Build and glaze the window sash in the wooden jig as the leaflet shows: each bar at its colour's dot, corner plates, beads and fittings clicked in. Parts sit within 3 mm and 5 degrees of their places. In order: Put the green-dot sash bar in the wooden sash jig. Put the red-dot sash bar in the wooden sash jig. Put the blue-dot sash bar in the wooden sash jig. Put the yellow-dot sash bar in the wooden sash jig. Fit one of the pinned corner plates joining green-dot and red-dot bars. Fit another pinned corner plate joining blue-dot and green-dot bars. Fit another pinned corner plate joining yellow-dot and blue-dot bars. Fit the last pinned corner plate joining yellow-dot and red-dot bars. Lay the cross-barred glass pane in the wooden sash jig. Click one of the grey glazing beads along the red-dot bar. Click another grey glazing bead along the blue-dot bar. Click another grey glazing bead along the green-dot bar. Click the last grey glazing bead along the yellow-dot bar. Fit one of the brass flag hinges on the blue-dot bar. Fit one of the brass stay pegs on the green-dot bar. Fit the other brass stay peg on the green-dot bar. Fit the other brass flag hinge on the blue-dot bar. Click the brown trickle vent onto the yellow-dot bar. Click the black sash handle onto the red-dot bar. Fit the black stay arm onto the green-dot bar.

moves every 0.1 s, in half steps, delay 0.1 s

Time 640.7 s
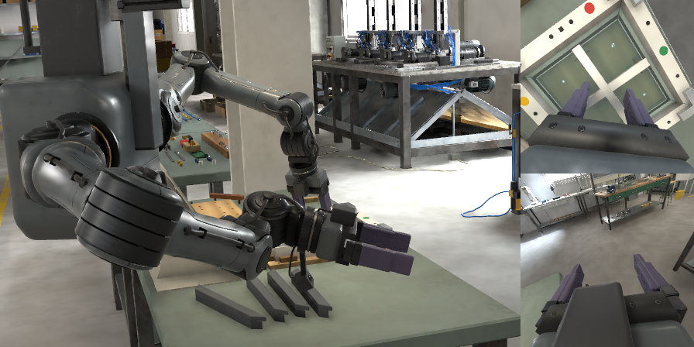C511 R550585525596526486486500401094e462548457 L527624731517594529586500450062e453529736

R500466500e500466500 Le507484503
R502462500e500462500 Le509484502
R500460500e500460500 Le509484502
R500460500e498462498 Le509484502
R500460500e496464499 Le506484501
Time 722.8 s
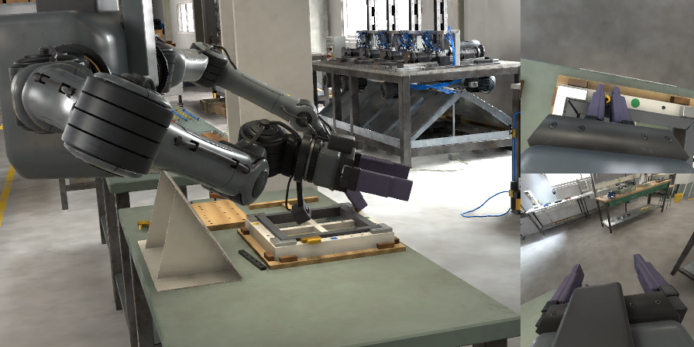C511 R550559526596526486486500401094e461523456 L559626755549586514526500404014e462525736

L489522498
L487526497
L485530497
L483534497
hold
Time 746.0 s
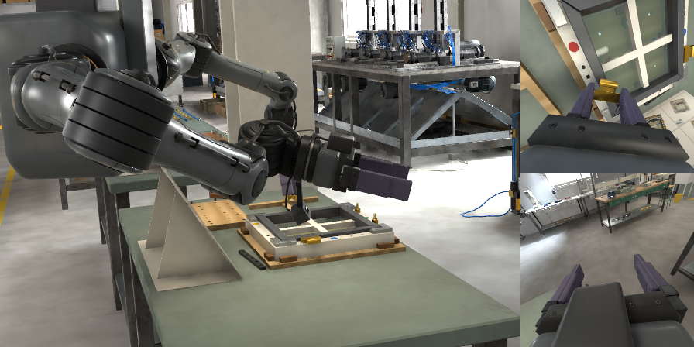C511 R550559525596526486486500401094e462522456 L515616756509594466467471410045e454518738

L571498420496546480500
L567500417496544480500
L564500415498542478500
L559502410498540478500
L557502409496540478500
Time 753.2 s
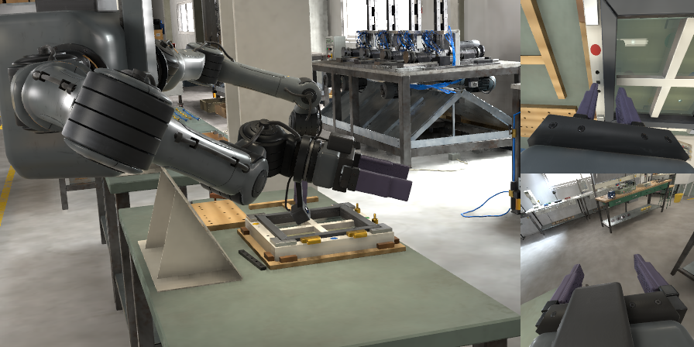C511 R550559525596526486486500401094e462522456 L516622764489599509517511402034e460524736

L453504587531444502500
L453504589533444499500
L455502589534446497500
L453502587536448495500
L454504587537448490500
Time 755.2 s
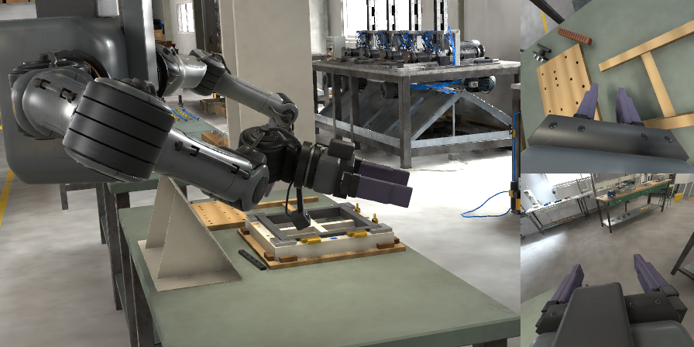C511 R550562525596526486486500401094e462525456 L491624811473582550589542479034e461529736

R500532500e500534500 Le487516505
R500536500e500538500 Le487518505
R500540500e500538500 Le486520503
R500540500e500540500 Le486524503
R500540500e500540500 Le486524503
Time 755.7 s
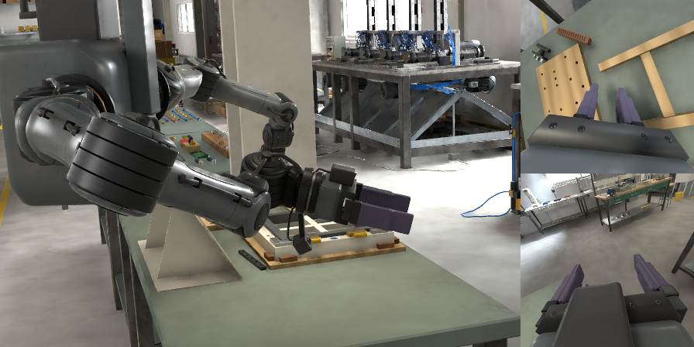C511 R550573525596526486486500401094e462536456 L491624811473582550588542479034e456535737

R498542500e500540500 Le488524502
R500540500e498542500 Le488526502
R500536500e498540498 Le490526502
R500534500e500534500 Le492524502
R500530500e500530500 L500502500e492522502
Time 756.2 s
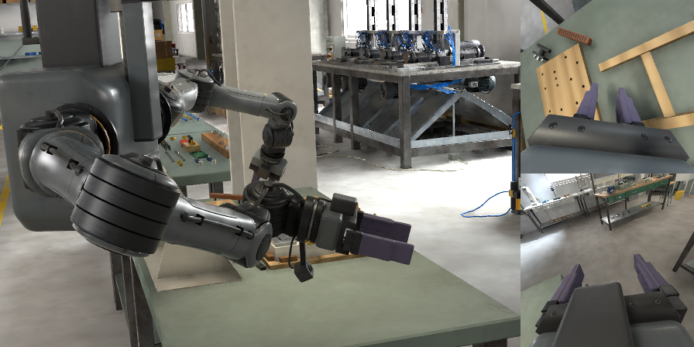C511 R550584525596526486486500401094e462547456 L491624811473582550589541479034e453542738

R500524500e500526500 Le494520501
R500518500e500520500 Le496516501
R500514500e500512500
Re500506500
R500502500
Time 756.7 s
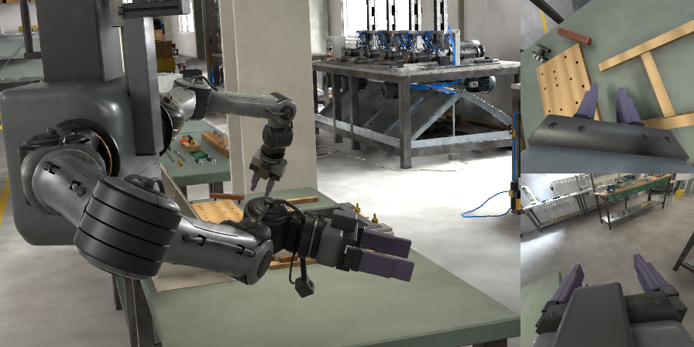C511 R550588525596526486486500401094e461551456 L491624811473582550589542479034e452546738

hold
hold
L499502504502498500500
L491502524511488494500
L481502545520478488500
L470504563529470484500
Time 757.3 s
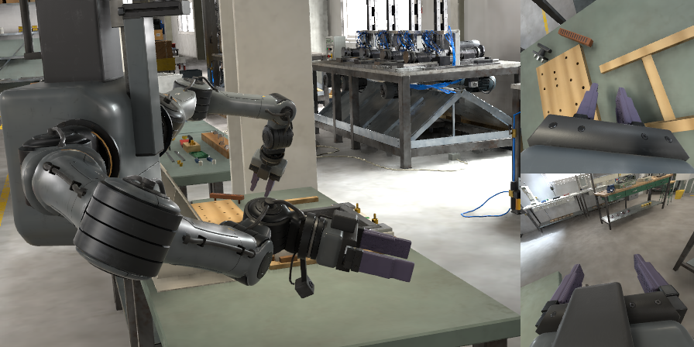C511 R550588525596526486486500401094e462552456 L490624813473581552590540484034e452546738

L464506573535464481500
L460506575538464476500
L459504578538464474500
L462506573536468476500
L468508564534474477500
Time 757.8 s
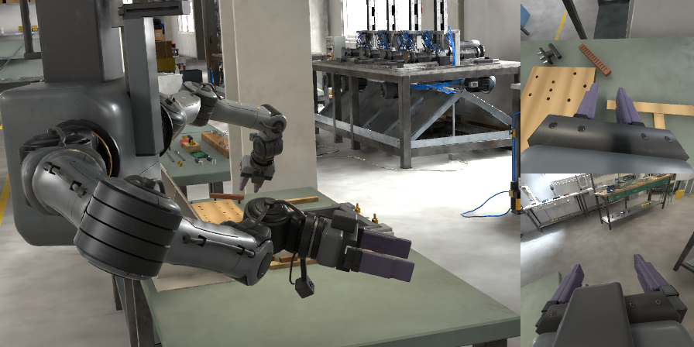C511 R550588525596526487486500401094e462552456 L480625833468568566595520525034e455550737

L477508546525482483500
L484506530516488489500
L493504516509494494500
hold
hold
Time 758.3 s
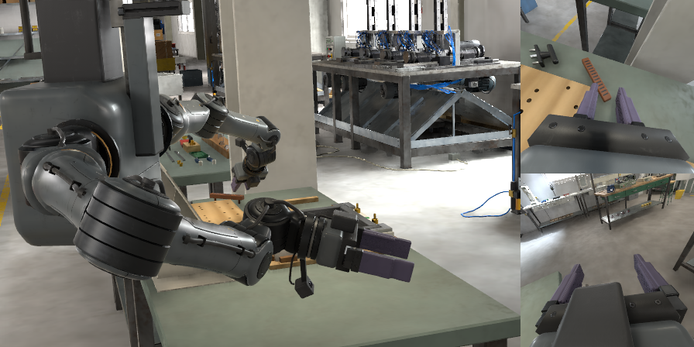C511 R550588525596526486486500401094e462552456 L475627844466559573591500542034e460556736

hold
L500516500
L500534502
L500540500
L500536498
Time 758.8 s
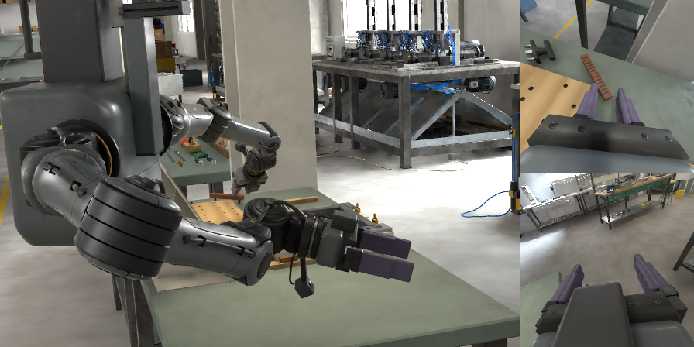C511 R550588525596526486486500401094e462552456 L475632844466559573591500542034e462560735

L500526500
L500516500
L500508500
hold
hold
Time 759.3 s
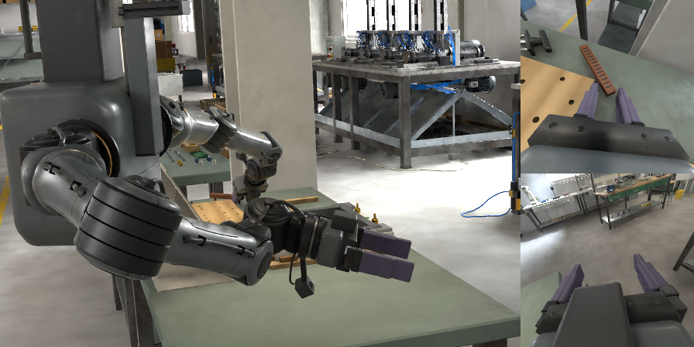C511 R550588525596526486486500401094e462552456 L475637844466559574591500542034e466566733

L500500500500500500490
hold
hold
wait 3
L502500502500502500500
L502498502500512500500
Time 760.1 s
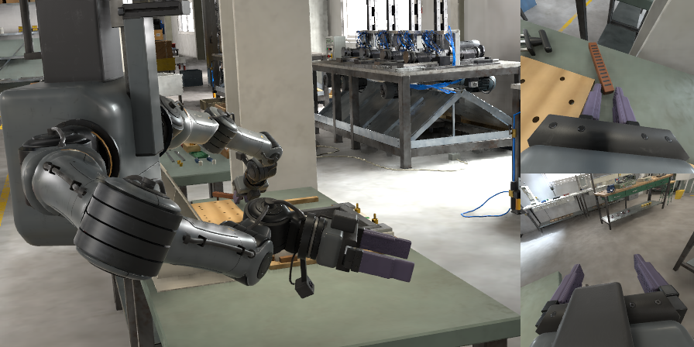C511 R550588525596526486486500401094e462552456 L475637844466559574591500542024e466566733

L502498498500524500500
L499498496500530500500
L503500493500532498500
L505500493500534498500
L505500493500534500500
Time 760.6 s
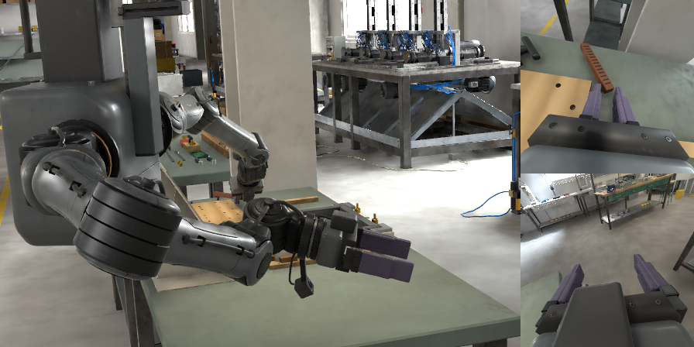C511 R550588525596526487486500401094e462552456 L476637843485558580598500519024e452549738

L505500493498534500500
L507500493498534500500
L506500491500534500500
L506500491500532498500
L506500491500532498500
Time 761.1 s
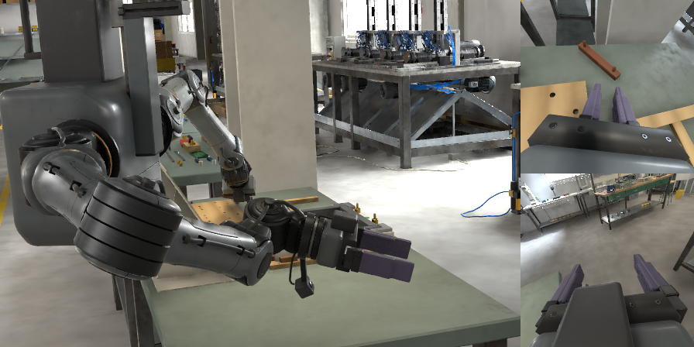C511 R550588525596526487486500401094e462552456 L477637841508559581599501490024e447541738

L509500492500534500500
L508500490500534500500
L508500490500534500500
L505500493500522500500
L504500497
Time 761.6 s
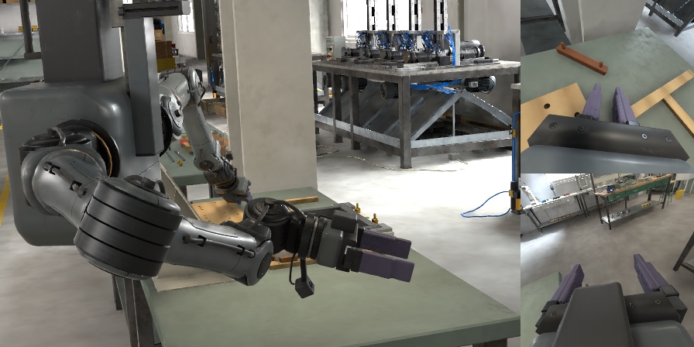C511 R550588525596526486486500401094e462552456 L479637839533559574591500459024e446538738

hold
hold
L500480502
L499460506500498500496
L500460529498488500500
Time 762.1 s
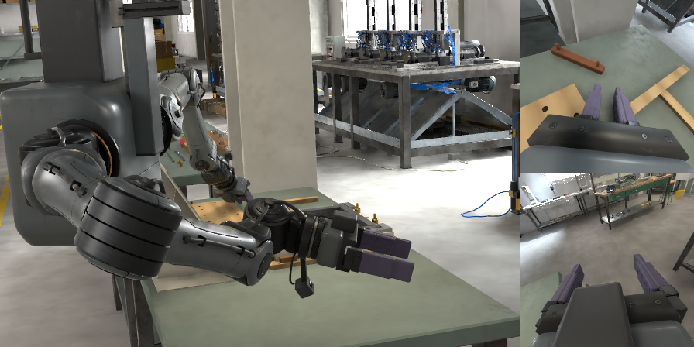C511 R550588525596526486486500401094e462552456 L479635838535559573590500457024e446537738

L502476549496474501500
L502484559496468501500
L502486559496466501500
L500488549498470500500
L499492535500478502500
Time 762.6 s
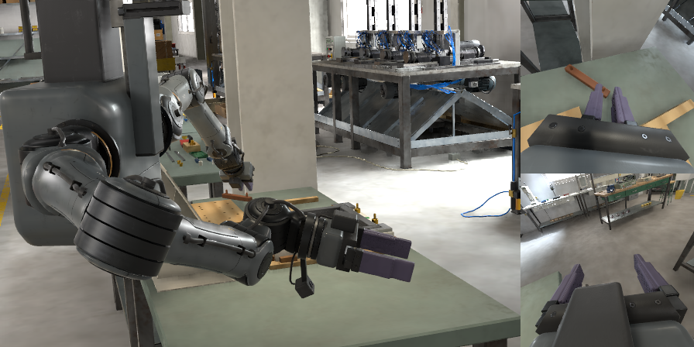C511 R550588525596526486486500401094e462552456 L480628852516561577598499480020e449544738

L498498519500488502500
L499500506
hold
hold
L500514502
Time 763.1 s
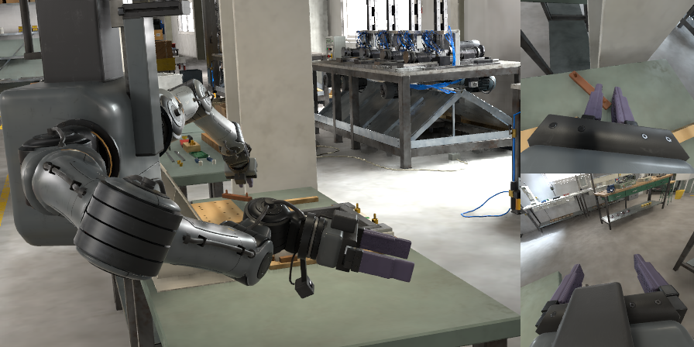C511 R550588525596526486486500401094e462552456 L480627855510561578599500487020e451548738

L500528502
L500532500
L500524502
L500518502
L500512500
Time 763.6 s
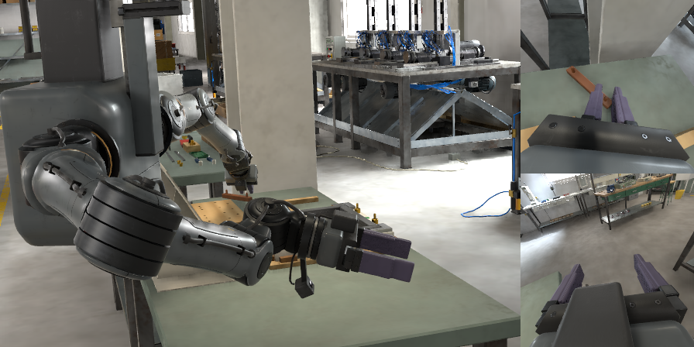C511 R550588525596526486486500401094e462552456 L480633856510561578599500487020e453554738

L500506500
hold
hold
L500500500500498498480
hold
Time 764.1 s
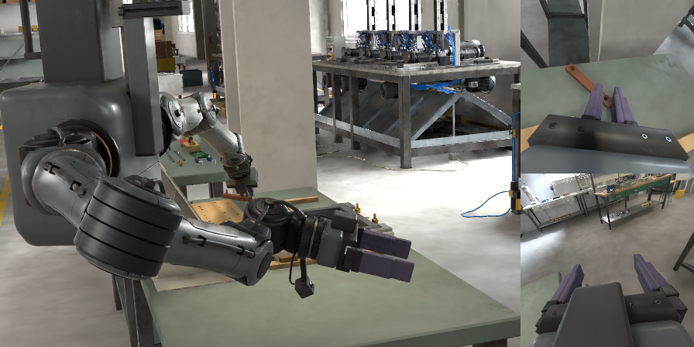C511 R550588525596526486486500401094e462552456 L480635856510561578599500487020e454556737

L500500500500500500500
hold
hold
hold
L500500498
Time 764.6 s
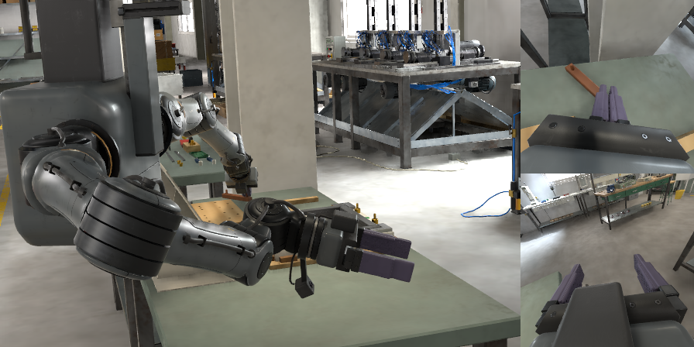C511 R550588525596526486486500401094e462552456 L480635856510561578599500488006e454556737

L502498491
L505496483
L506492478
L506488478
L505478483
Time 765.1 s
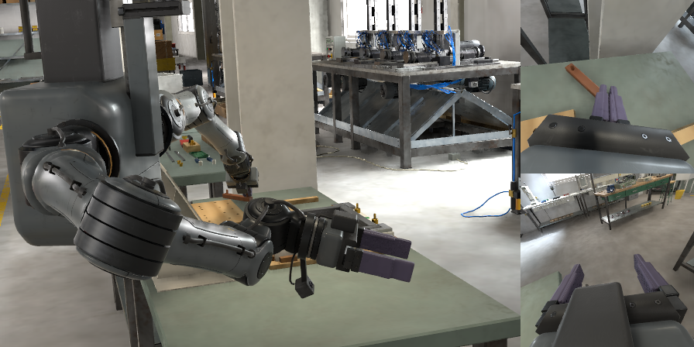C511 R550588525596526486486500401094e462552456 L480634853510561578599500488006e452550738

L504470489
L502470491
L503474493
L501484496
hold
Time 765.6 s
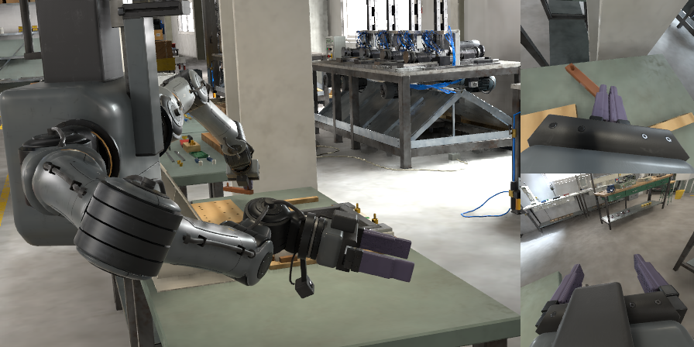C511 R550588525596526486486500401094e462552456 L481627849510561578599500488006e449541738

hold
hold
L491482487495502485500e473468497
L482464473488504470500e450438494
L470456461481504457500
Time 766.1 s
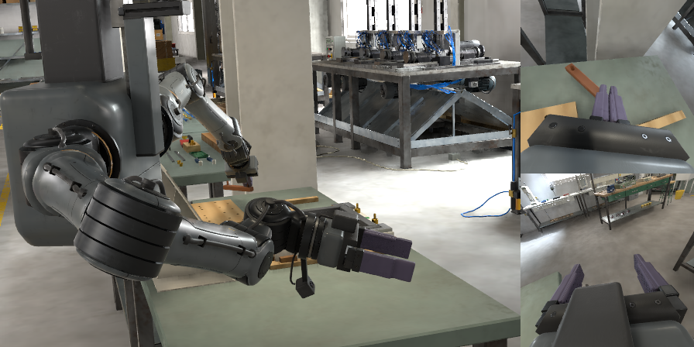C511 R550588525596526486486500401094e461552456 L481623847515562577599492487006e447537738

L468458451475504448500
L466462446470506445500
L464468444469506447500
L462470443465506450500
L464472442461506451500
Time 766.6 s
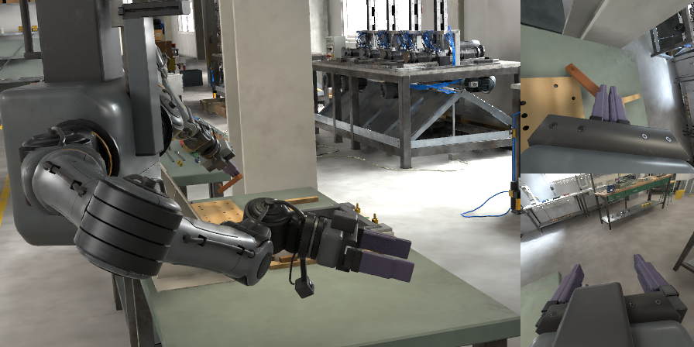C511 R550588525596526487486500401094e462551456 L471613834548565559583445492006e426523734

L464472442458506453500
L464476442456506456500
L464478442455508458500
L464480442453510461500
L462486443450510463500
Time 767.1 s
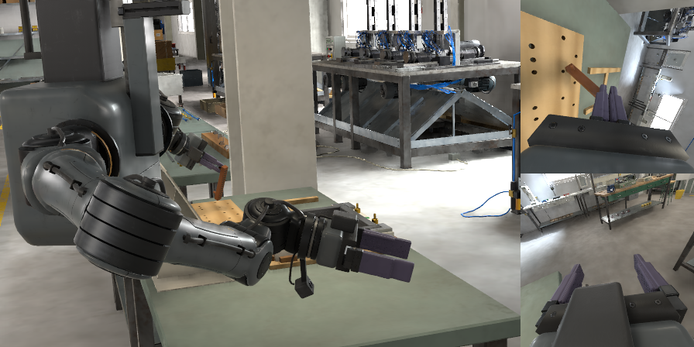C511 R550588525596526487486500401094e462551456 L462606818576557530555418517006e404528728

L462494444450510467500
L471506457463510477500
L482520471475506487500
L493526487488504492500
L499524496
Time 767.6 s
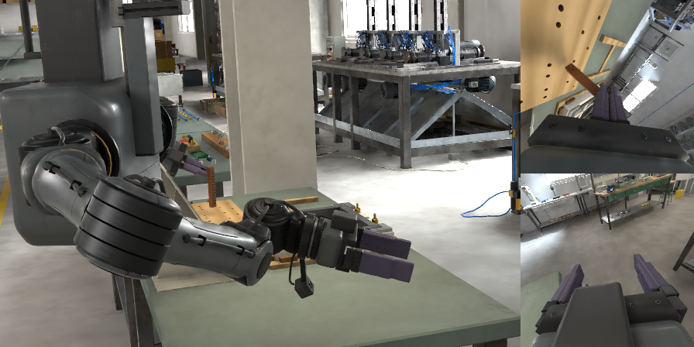C511 R550588525596526486486500401094e462551456 L454608807589545506538418542006e392546724

L500514500500500500500
hold
hold
hold
L500506500
L500512500
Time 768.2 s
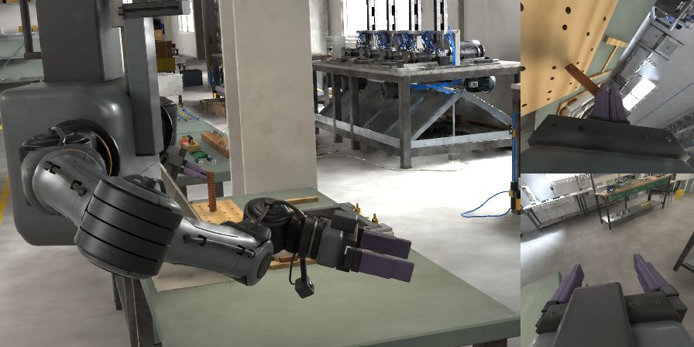C511 R550588525596526486486500401094e462551456 L454610807589545506538418542006e392547724

L500512500
hold
L500502500
L500502500
hold
hold
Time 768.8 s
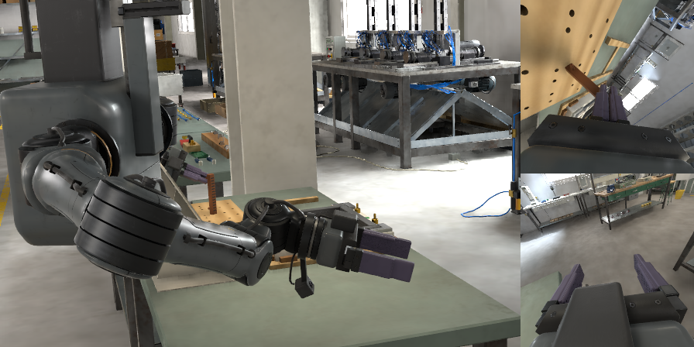C511 R550588525596526486486500401094e462551456 L454612807589544506538418542006e393548724

L500502500500500502514
hold
hold
hold
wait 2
L494496499
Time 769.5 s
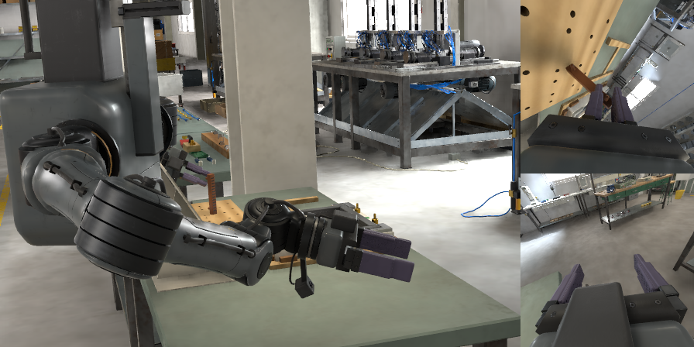C511 R550588525596526486486500401094e462551456 L454612807589545506539418542020e393548725

L479490498
L469484496
L466480495500498502500
L475480489504492511500
L488480482511484524500
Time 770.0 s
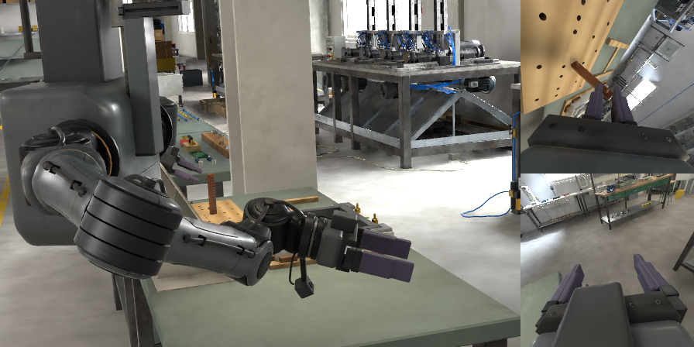C511 R550588525596526486486500401094e462551456 L447609806588547508539418543020e390546723

L497480476515480536500
L503480475519476541500e532350469
L507480474519474543512e552360467
L511484475517474543500
L514488479515476546500
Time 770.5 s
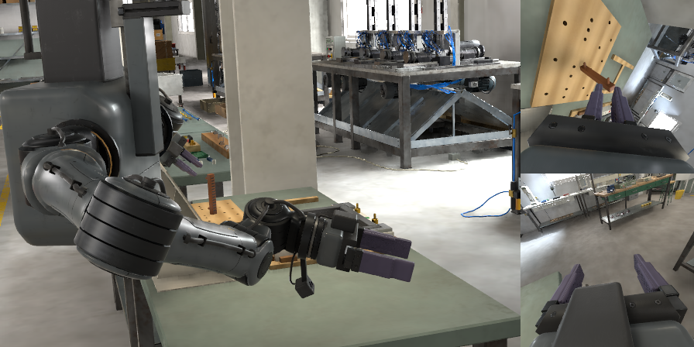C511 R550589525596526486486500401094e462552456 L448603799558572537560431541020e400503713

L514492481515476546500e604410481
L515496483515476546500e616426487
L516502487515476546500e619448492
L516506491514476546500e618468500
L519512492514474548500e620490508
